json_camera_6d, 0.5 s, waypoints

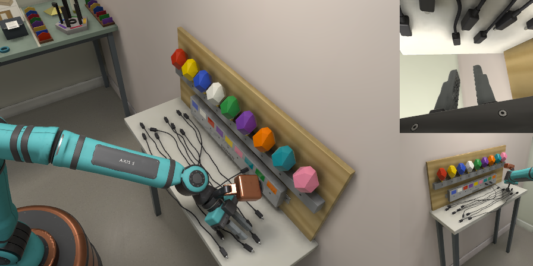R 134 293 919, 71 70 11, 48 -59 65, 22. Camera 1761, 0 -69 -72
{"arm": {"position": [0.134, 0.293, 0.919], "rotation": [-0.516, 0.407, 0.754, 0.479, -0.592, 0.648], "gripper": 0.022}}

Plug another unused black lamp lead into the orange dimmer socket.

{"arm": {"position": [0.141, 0.345, 0.951], "rotation": [-0.449, 0.330, 0.830, 0.599, -0.579, 0.554], "gripper": 0.022}}
